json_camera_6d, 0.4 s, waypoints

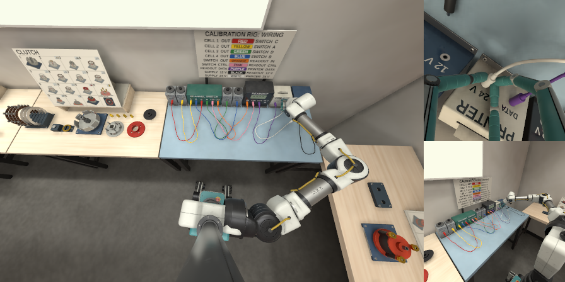R 515 -261 1026, 9 -20 97, -99 5 10, 5, tips 0 -18 197, 2 4 197, -4 3 198. Base. Camera 916, -1 -36 -93
{"arm": {"position": [0.515, -0.261, 1.026], "rotation": [0.066, 0.978, 0.198, -0.994, 0.047, 0.103], "gripper": 0.005, "thumb": [0.000, -0.018, 0.197], "index": [0.002, 0.004, 0.197], "middle": [-0.004, 0.003, 0.198]}, "base": [0.000, 0.000, 0.000]}

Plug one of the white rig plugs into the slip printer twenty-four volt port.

{"arm": {"position": [0.514, -0.267, 1.028], "rotation": [0.066, 0.978, 0.198, -0.994, 0.046, 0.102], "gripper": 0.048, "thumb": [0.000, 0.014, 0.185], "index": [-0.034, -0.020, 0.174], "middle": [0.033, -0.019, 0.174]}, "base": [0.000, 0.000, -0.001]}
